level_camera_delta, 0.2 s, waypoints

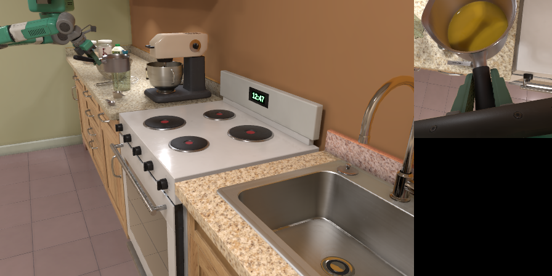R -527 289 1741, 40 82 41, 71 0 -70, 25. Base. Camera 1441, 0 36 93, 100 -1 0

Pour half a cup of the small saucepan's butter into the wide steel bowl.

R500499500501500499475 B451479563
